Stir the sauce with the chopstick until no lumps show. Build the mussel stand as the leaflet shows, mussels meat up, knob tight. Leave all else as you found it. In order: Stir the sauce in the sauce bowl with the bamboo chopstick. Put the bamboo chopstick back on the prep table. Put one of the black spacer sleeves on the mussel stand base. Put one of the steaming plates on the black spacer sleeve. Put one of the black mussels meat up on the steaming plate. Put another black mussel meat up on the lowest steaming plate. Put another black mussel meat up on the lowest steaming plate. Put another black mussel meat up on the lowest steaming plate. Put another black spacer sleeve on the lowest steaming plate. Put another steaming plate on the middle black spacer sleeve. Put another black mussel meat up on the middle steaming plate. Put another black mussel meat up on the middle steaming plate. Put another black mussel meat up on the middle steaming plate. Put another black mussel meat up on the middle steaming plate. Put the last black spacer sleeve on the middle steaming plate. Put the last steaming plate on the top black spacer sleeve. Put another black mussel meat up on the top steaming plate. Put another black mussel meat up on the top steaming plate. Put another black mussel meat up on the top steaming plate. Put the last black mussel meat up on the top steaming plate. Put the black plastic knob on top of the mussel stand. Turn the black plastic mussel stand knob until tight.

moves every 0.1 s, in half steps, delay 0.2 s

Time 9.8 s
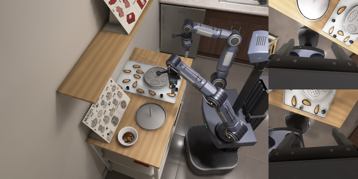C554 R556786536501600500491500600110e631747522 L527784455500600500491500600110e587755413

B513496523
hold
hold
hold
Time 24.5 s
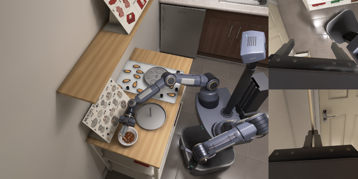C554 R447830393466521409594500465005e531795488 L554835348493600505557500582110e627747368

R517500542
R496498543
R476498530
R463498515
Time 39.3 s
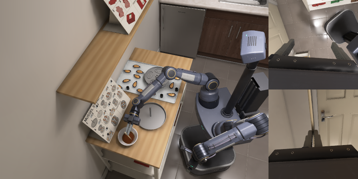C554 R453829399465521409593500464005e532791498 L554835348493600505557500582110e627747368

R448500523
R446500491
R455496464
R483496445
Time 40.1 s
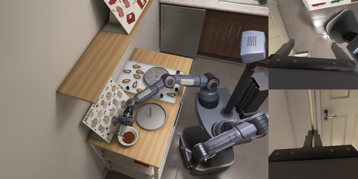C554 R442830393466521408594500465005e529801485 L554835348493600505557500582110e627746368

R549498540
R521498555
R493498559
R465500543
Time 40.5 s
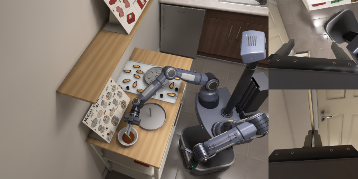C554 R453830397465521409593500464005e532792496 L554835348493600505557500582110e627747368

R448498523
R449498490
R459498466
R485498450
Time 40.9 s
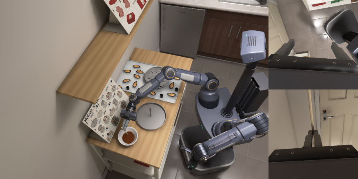C554 R445830405466521408594500465005e531794497 L554835348493600505557500582110e627747368

R511498447
R537496462
R554498482
R554496513
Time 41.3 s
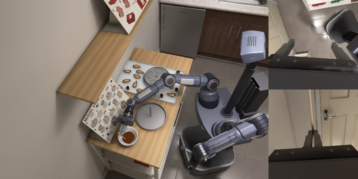C554 R444830393466521409594500465005e530799487 L554835348493600505557500582110e627747368

R543498535
R519498552
R495498555
R470500543
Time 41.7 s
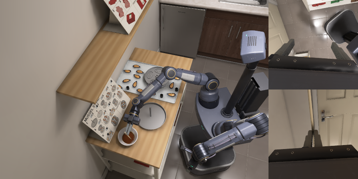C554 R453830397465521409593500464005e532793495 L554835348493600505557500582110e627747368

R452500521
R449500490
R456496467
R485496450
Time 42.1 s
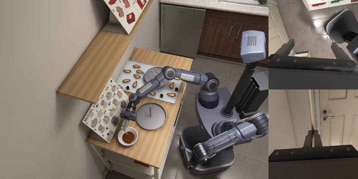C554 R443830404466521408594500465005e530797494 L553835348493600505557500582110e627747368

R511498443
R537498458
R552498477
R539496493
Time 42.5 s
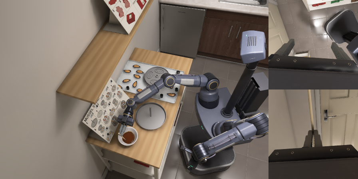C554 R444830393465521409594500465005e530799486 L554835348493600505557500582110e627746368

R518498500
hold
hold
hold
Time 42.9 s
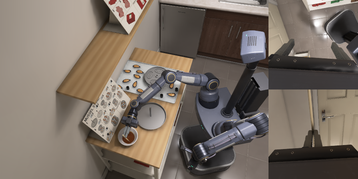C554 R449830392465521409594500465005e531796489 L554835348493600505557500582110e627747368

R502486505
R500470509
R500454513
R498444517
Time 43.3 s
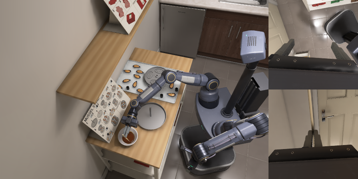C554 R449827392465521409594500465005e531794489 L554835348493600505557500582110e627747368

R498440521500498500500
R498442526503496499500
R503462544510492498500
R507486562515486496500
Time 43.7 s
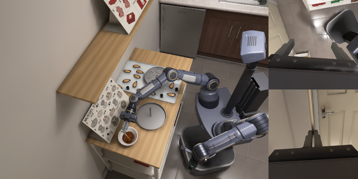C554 R448815397467522408594500466005e534788490 L554835348493600505557500582110e627747368

R512502584518480496500
R514514597522476496500
R517518605525476495500
R521520609525476495500
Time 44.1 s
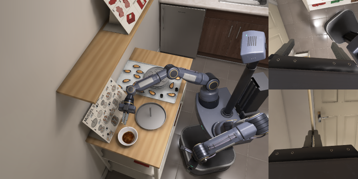C554 R449814411478533408597501477005e535786493 L554835348493600505557500582110e627747368

R526520609522478496500
R529522611523478498500
R535524609522476500500
R537526610521476502500
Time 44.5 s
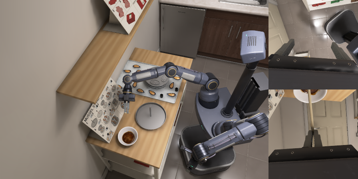C554 R454819436496552414600500495005e534788500 L554835348493600505557500582110e627747368

R537526608521478502500
R536526607521478502500
R537526606521478502500
R536528607521480504500
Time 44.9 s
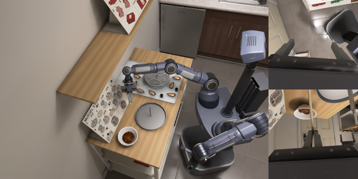C554 R461825460508565424599501512005e535788507 L554835349493600505557500582110e627746368

R536528607521480504500
R535526605520480505500
R533528608520480505500
R534528606518480504500
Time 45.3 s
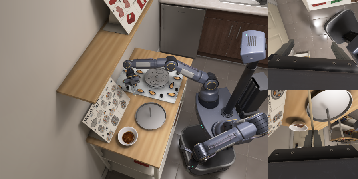C554 R468830480516574435597501525005e536787513 L554835349493600505557500582110e627746368

R534528606518480504500
R532526606517482506500
R532526606519484507500
R535526605518484509500
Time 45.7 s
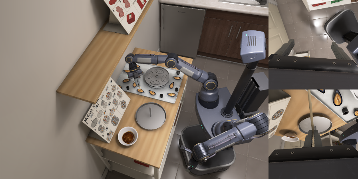C554 R475837507522584450592500540005e539786521 L554835349493600505557500582110e627747368

R534526602515484510500
R535526605513482509500
R533526604514484507500
R532528606516484508500
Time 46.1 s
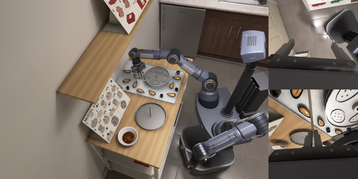C554 R481842527521590461587501550005e543783526 L554835349493600505557500582110e627746368

R531526603515484510500
R531524603515484510500
R533526604513484509500
R531526603513486511500
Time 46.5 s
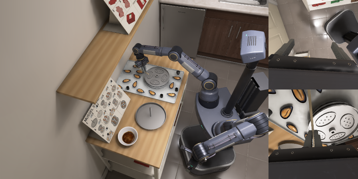C554 R488849550519594473580501560005e547783532 L554835349493600505557500582110e627747368

R530526605513486511500
R530524605513486511500
R530528605512484513500
R528528601512484513500
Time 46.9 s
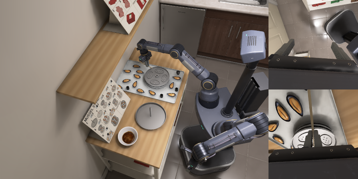C554 R494855572515598484572501569005e551784539 L554835349493600505557500582110e627746368

R528534601512484513500
R526540596513484513500
R521548589512486513500
R513550576509488509500
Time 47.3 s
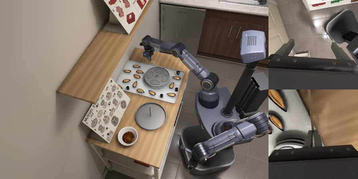C554 R501863597506600495562501578005e555790549 L553835349493600505557500582110e627747368

R506548550508492506500
R504540524504494504500
R501530507
R500520500501500503519
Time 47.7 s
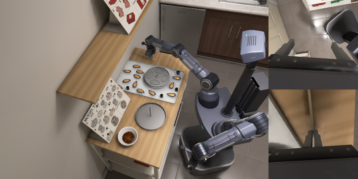C554 R502874609501600500557500582005e556798555 L553835349493600505557500582110e627746368

R502512496
hold
R503498499
hold
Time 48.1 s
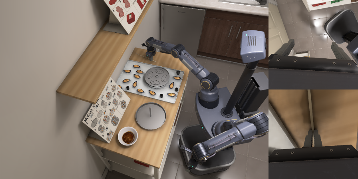C554 R502877609500600500557500582008e556799555 L554835349493600505557500582110e627746368

R503498499
hold
hold
hold
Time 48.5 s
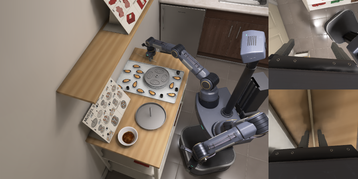C554 R502877609500600500557500582024e556799555 L553835349493600505557500582110e627747368

hold
R502498496
R503498495
hold
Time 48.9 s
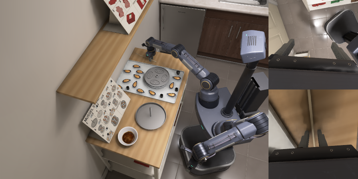C554 R502877609500600500557500582024e556799555 L554835349493600505557500582110e627747368

hold
hold
R501486498
R500472496
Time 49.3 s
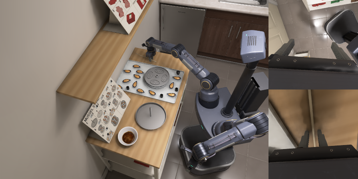C554 R502877609500600500557500582024e556798555 L553835349493600505557500582110e627747368

R487460480502494501500
R476458463503486504500
R472468457503478508500
R473482460503470513500
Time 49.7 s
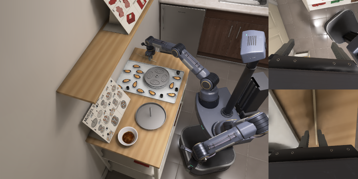C554 R500871606499600501554500584024e556796553 L554835349493600505557500582110e627747368

R472488462502466514500
R469488455501466516500
R467490450502466514500
R464490446504468515500
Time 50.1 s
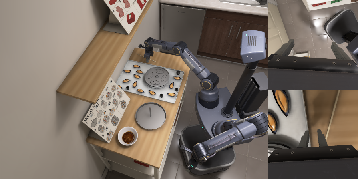C554 R494868597490599501534502594024e557787550 L554835349493600505557500582110e627747368

R458490441504466515500
R459490439502466514500
R459490439502466514500
R462490438502468514500
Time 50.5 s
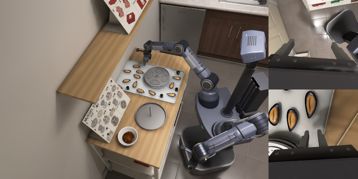C554 R484866584478597499505503600024e559780546 L553835349493600505557500582110e627747368

R459490435502468514500
R460490437500466513503
R460490437498466513500
R460490437496468513507
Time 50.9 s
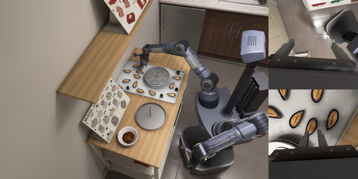C554 R474864570469595493480501598024e559779545 L554835349493600505557500582110e627747368

R461488436493468514500
R462490436492466512510
R462490434490466511500
R462490434490466511504
